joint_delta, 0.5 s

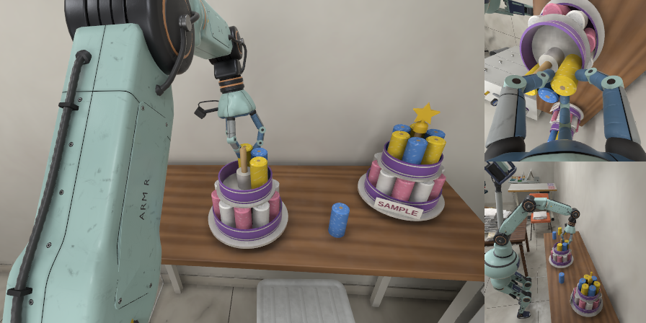R joints 5 27 73 -9 84 13, 496 -88 214, -24 -15 -96, 94 -29 -19, 37, tips 0 -27 146, 23 13 146, -24 13 146. Torso joints 251. Base. Camera -82 -164 559, 83 12 -55, 10 -99 -7

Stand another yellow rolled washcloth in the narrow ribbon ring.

R500500501500499500509t500497500i505503500m496503500 B500500500
